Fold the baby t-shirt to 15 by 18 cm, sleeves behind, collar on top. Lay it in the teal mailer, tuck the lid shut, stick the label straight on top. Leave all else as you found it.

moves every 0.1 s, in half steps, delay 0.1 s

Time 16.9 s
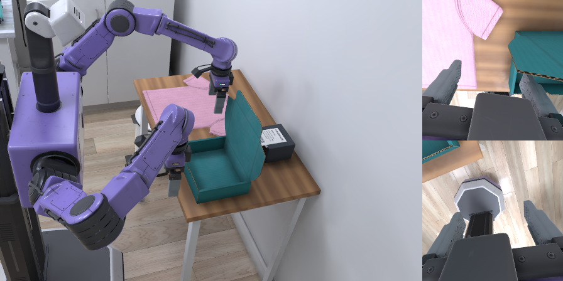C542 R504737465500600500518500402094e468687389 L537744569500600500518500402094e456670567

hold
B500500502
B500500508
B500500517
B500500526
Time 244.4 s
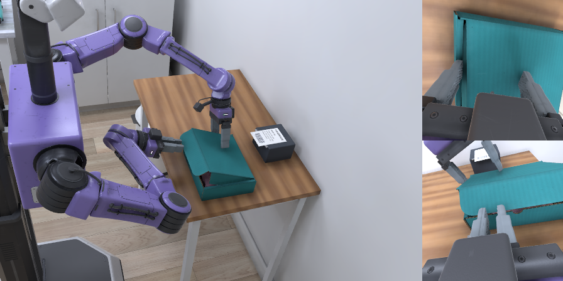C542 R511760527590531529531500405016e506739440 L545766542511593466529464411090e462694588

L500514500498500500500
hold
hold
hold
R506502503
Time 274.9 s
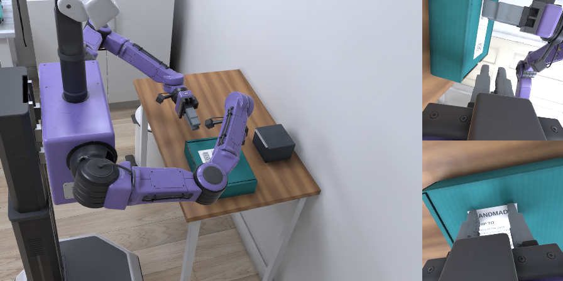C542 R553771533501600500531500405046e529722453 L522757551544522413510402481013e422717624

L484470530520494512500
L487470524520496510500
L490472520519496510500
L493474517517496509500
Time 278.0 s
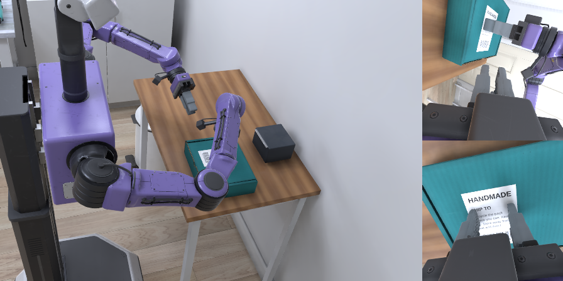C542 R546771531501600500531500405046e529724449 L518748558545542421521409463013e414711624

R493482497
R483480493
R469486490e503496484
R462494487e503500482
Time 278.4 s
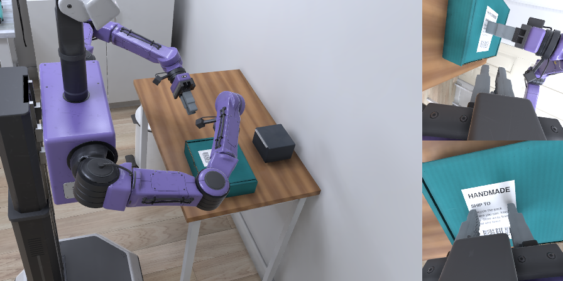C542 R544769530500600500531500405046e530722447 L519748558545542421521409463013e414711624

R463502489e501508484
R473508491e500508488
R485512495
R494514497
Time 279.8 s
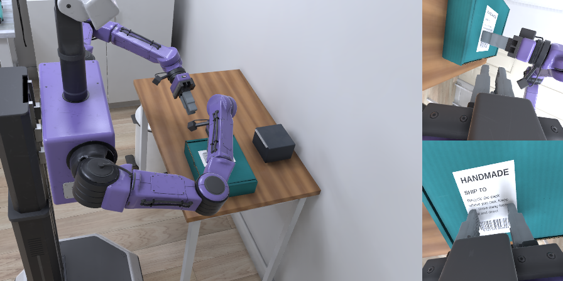C542 R539771528500600500531500405046e530724445 L518748558545542421521409463013e414711624

R483480495
R469488490e502498490
R460494486e503498486
R464502487e501506486
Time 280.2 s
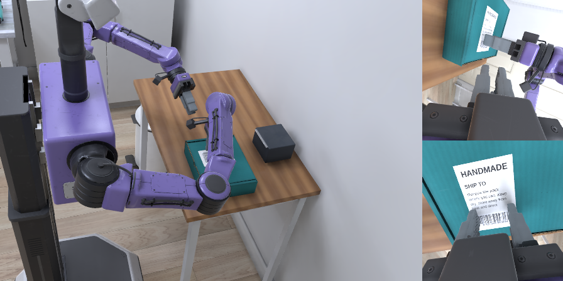C542 R536769527500600500531500405046e530722444 L519748558545542421521409463013e414711624

R473506491
R485510495
R492514499
R498514500
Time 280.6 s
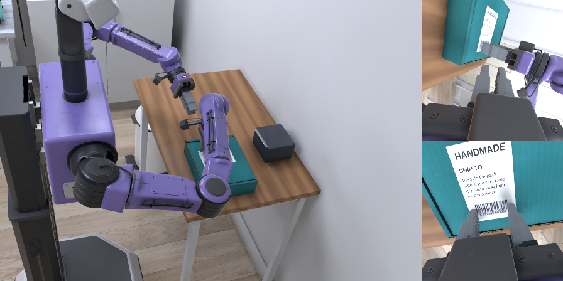C542 R532770526500600500531500405046e530723442 L519748558545542421521409463013e414711624

R500514500
R500512500
R500510500
hold
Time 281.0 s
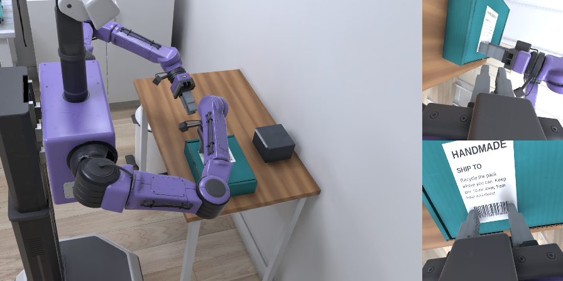C542 R532771526500600500531500405046e530724442 L519748558545542421521409463013e414711624

R500508500
hold
hold
hold
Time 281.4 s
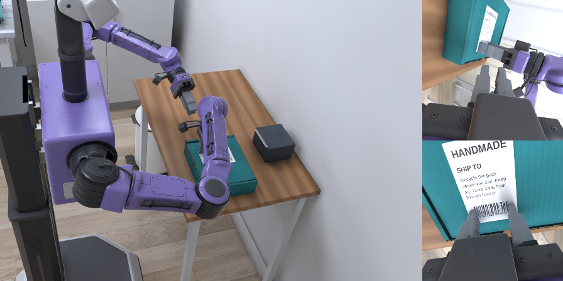C542 R532772526501600500531500405046e530724442 L518748558545542421521409463013e414711624

hold
R500494500
R500482500
R500468500e504482501
R500458498e504480503
R498466498
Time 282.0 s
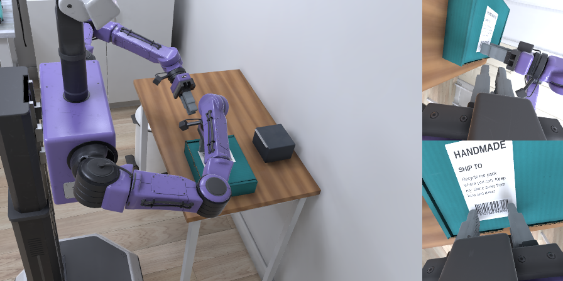C542 R532768526500600500532500405046e531722442 L519749558545542421521409463013e414711624

R500478500
hold
hold
hold
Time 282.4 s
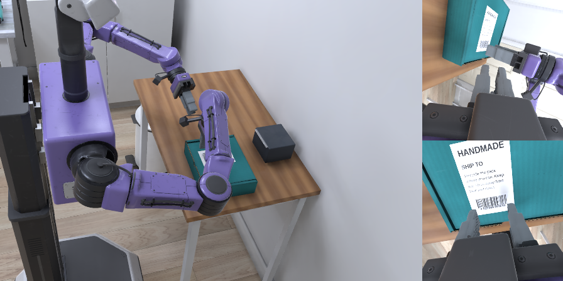C542 R532765526500600500531500405046e531721442 L519748558545542421521409463013e414711624

hold
R499486494500500498540 L495494503504500503540
R498472489501500496540 L492488511507500503540
R499456485501500492534 L487480516511500506540
R497444481504500491500e506468479 L484474519513500507540
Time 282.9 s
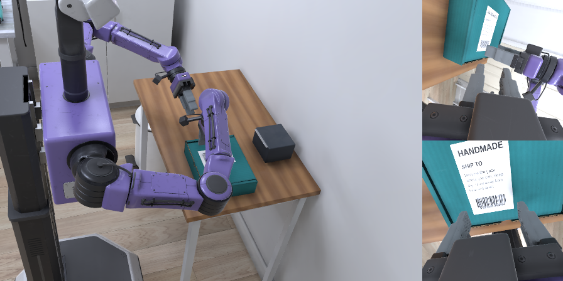C542 R532763525501600500531500405086e531718441 L518748559544545422522410461053e413710623

R496436479504500489500e506462479 L482472521517500509540
R496432477504500489500e505458472 L483470525519500510512
R495428475502500488500e504452476 L481470525518500512500
R497424475502500488500e503450476 L481466527518500512500e492492499
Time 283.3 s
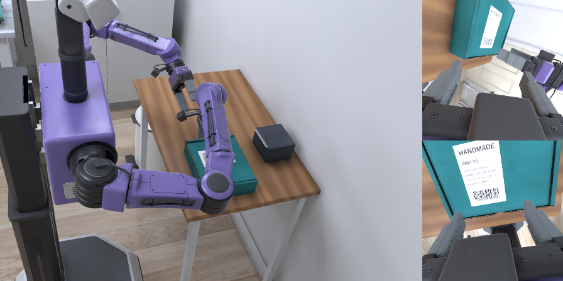C542 R531753522508600503531500405094e532712437 L515743562542553426526415454093e410709623

R495424475504500489500e501450476 L479468526518500512500e492490499
R497426475504500489500e499450473 L481468527519500510500
R496430477504500489500e498454479 L481470525519502510500
R496434477502500490500 L481470523517502509500
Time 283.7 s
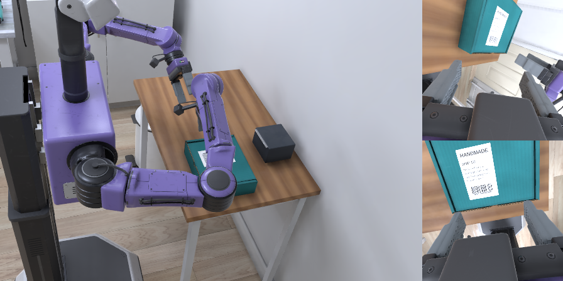C542 R531742518514599505532500405094e532704433 L512738567539562432531422446093e409708623

R498440479502500490500 L483474523517500509500
R497448483501500492500 L486478520513500507500
R498466487 L491484515509500506500
L495492507506500503500
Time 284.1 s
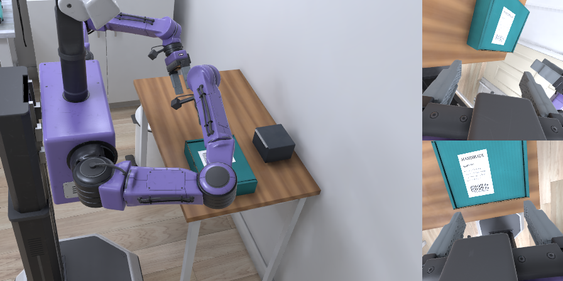C542 R530732515519598506532500405094e532698431 L509734570536569437534428439093e409707623

hold
hold
R500498500
hold
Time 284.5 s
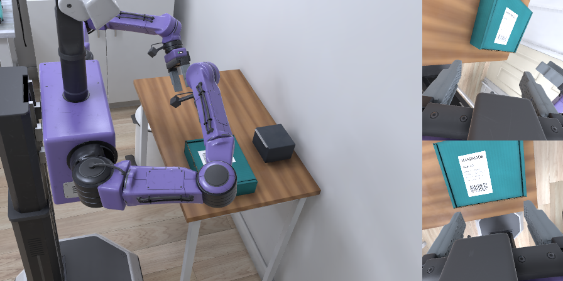C542 R530731514519598506531500405094e531697430 L509734571535571439535429438093e409707623

hold
hold
hold
hold
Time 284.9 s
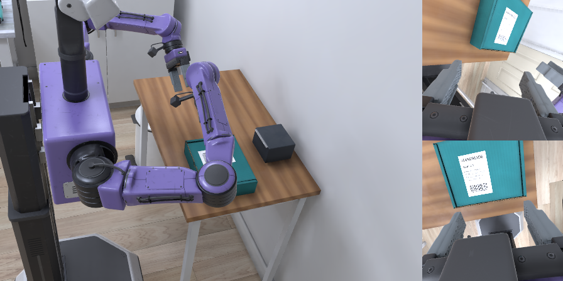C542 R530731514519598506531500405094e531697430 L509734571535571439535429438093e409707623

hold
hold
hold
hold
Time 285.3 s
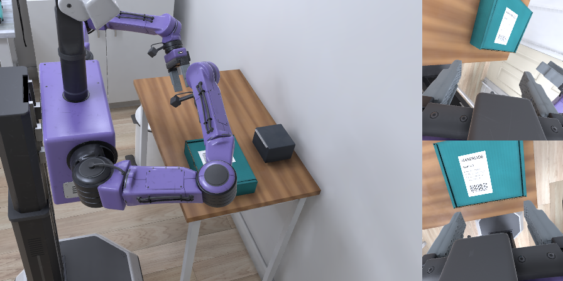C542 R530731514520598506531500405094e531697430 L509734571535571439535429438093e409707623

hold
hold
hold
hold
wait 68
done
